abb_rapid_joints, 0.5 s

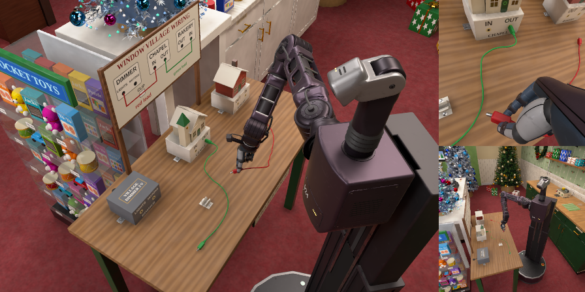R joints 64 101 -123 131 -149 48 -19, 213 -364 132, 25 46 -85, -11 -86 -50, 3, tips 14 26 105, 15 47 106, 5 38 53, -9 36 47, -18 35 43. Torso joints 814. Base. Camera 426 485 1189, -11 -67 -73, -99 17 0
MoveAbsJ [64.1,100.6,-122.7,130.8,-148.7,48.2,-19.0], vmax, fine, tool0;
g_MoveTo 3.1;
Set_thumb [14.4,26.5,104.5];
Set_index [15.4,46.7,106.0];
Set_middle [5.0,37.6,52.9];
Set_ring [-8.9,36.1,46.8];
Set_little [-18.3,34.9,42.9];
Set_torso [814.0];
Set_base [0.0,0.0,0.0];

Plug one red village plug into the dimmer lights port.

MoveAbsJ [64.0,100.8,-122.7,130.4,-148.6,47.7,-19.3], vmax, fine, tool0;
g_MoveTo 0.0;
Set_thumb [16.9,40.8,100.2];
Set_index [15.6,32.3,100.4];
Set_middle [5.0,37.2,53.1];
Set_ring [-9.1,36.4,46.4];
Set_little [-17.7,34.2,43.7];
Set_base [-1.7,24.4,8.0];
